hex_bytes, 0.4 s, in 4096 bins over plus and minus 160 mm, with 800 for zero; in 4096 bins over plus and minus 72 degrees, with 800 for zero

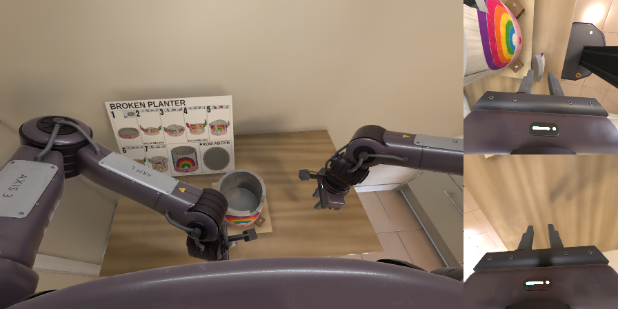R 282 617 240, 0 100 0, 11 0 99, 30. L -24 633 112, 13 98 15, 9 14 -99, 30. Base. Camera 698, 0 82 57, 100 0 0

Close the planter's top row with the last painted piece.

800800800800800800BA581580C9337D07FA7FBB9D800800800
